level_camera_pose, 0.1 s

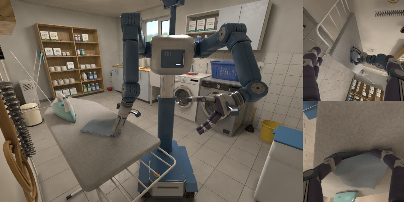R -166 388 675, -30 92 23, -23 17 -96, 81, tips 0 -34 145, 12 46 146, -12 84 142. L 176 244 500, -91 40 -4, -40 -92 -1, 126, tips 0 76 146, 12 -74 147, -12 -74 147. Camera 1296, 0 34 94, 100 0 0
R458597419470592523477517404081t500500500i500500500m500500500 L544561375409540496460408499126t500500500i500500500m500500500

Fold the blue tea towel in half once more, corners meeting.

R459598419469593520479514403082i500501500 Lt500500499i500501500m500501500
